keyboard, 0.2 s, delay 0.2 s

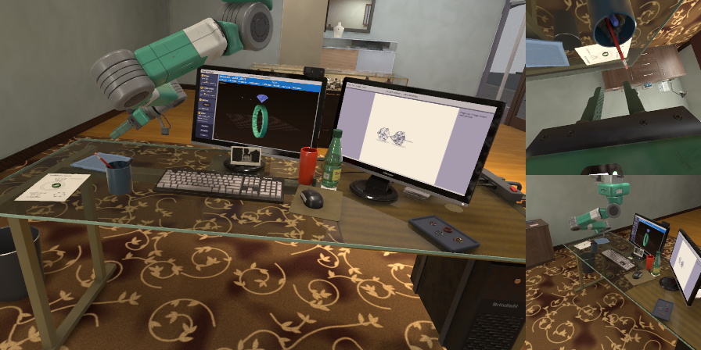R -454 332 1042, -79 59 -18, 21 -2 -98, 36. Base. Camera 528, 3 40 92, 100 -7 0

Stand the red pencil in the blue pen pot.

> d12 r10 w3 i1 l7
